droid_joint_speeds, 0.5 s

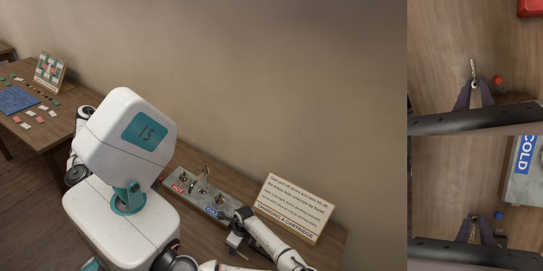R joints 107 60 -123 127 -95 70 -29, 352 -256 854, 0 -1 -100, 100 7 0, 23. L joints 107 57 -124 129 85 -69 -15, 342 234 854, 0 1 -100, 100 7 1, 23. Torso joints 353. Base. Camera -149 -398 1886, 62 44 -65, 63 -77 7

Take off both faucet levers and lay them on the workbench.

[0.00, 0.00, 0.00, 0.00, 0.00, 0.00, 0.01, 0.64, 0.00, -0.01, 0.00, -0.02, 0.02, -0.01, -0.01, 0.67, 0.000, 0.000, 0.000, 0.000]
